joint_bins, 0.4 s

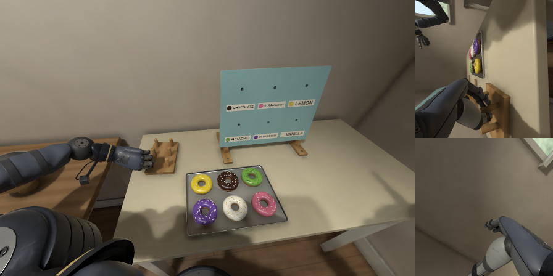R joints 49 68 -4 137 19 -102 138, 473 -429 471, 100 2 -1, 2 -100 -3, 96, tips 15 -12 123, 21 106 124, 4 106 125, -13 107 122, -28 104 102. L joints 98 113 -117 118 134 -42 -135, 381 407 56, 71 -4 -70, 6 100 0, 11, tips 15 -28 125, 24 -54 125, 6 -54 126, -10 -40 67, -21 -39 60. Torso joints 595. Head 24 42. Camera 126 34 533, 68 30 -67, 41 -91 0

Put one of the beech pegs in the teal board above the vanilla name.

127 128 128 128 128 128 128 255 128 128 128 128 128 128 128 128 128 128 128 128 128 128 128 122 130 160 142 115 119 158 0 129 123 127 128 130 128 128 128 127 128 129 125 129 128 125 128 128 128
